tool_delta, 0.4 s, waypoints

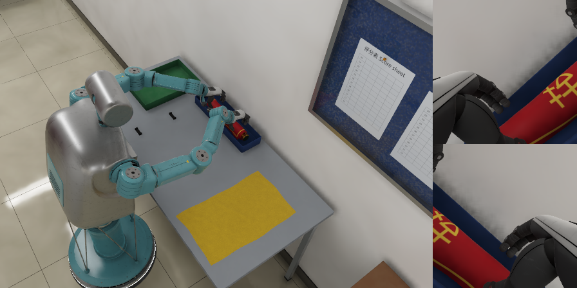R 185 1482 1360, 16 98 12, 80 -20 56, 52, tips 15 14 124, 21 80 126, 5 81 125. L 78 1482 1510, 16 98 11, -80 20 -57, 53, tips 15 -13 124, 21 -80 125, 4 -81 126. Base. Camera 2324, 4 77 64, 100 -5 0

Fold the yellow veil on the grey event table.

R456485467514499502490t500505500i500495500m499495500 L528510469486500503490t500496500i500505500m500506500 B500500500
